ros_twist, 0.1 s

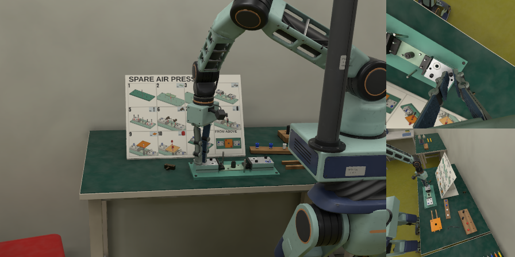R 297 377 59, 0 1 -100, -72 69 0, 15. Base. Camera -1107 630 649, 93 -15 -33, -15 -99 3

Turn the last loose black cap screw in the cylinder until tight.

twist: {linear: {x: -0.005, y: 0.002, z: 0.000}, angular: {x: -0.03, y: -0.02, z: 0.57}}
gripper: {position: 0.022}
cmd_vel: {linear: {x: 0.000, y: 0.000}, angular: {z: 0.00}}
